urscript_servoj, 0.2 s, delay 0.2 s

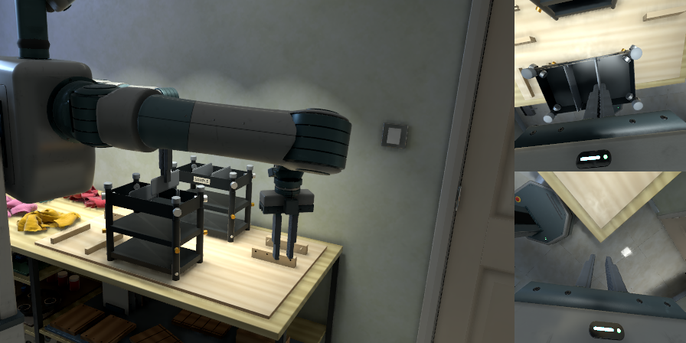R joints 93 73 -111 121 81 -74 -6, 464 -419 1015, 0 0 -100, 82 -57 0, 25. L joints 84 31 -86 122 85 -93 105, 491 96 1096, 1 1 -100, 25 -97 0, 2. Torso joints 862. Base. Camera -390 -1040 1511, 74 62 -26, 66 -75 5
servoj([1.6267, 1.2741, -1.9414, 2.1198, 1.4100, -1.2912, -0.0980]) # right
rq_move(204) # right
servoj([1.4701, 0.5452, -1.5079, 2.1244, 1.4894, -1.6295, 1.8252]) # left
rq_move(250) # left
set_torso([0.862])
set_base([0.000, 0.000, 0.0000])

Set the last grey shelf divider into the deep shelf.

servoj([1.6261, 1.2739, -1.9412, 2.1189, 1.4108, -1.2905, -0.0990]) # right
servoj([1.4557, 0.5298, -1.5099, 2.1286, 1.4808, -1.6208, 1.8748]) # left
rq_move(254) # left
set_base([0.000, 0.000, 0.0002])
